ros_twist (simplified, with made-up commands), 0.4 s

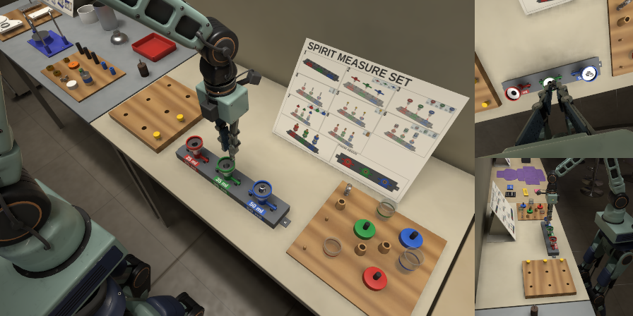R 424 -144 1017, 0 -1 -100, -14 -99 1, 13. Base. Camera 49 -462 1587, 49 38 -78, 55 -83 -6

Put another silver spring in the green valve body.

twist: {linear: {x: -0.018, y: 0.032, z: -0.020}, angular: {x: 0.00, y: 0.00, z: 0.00}}
gripper: {position: 0.000}
cmd_vel: {linear: {x: 0.000, y: 0.000}, angular: {z: 0.000}}
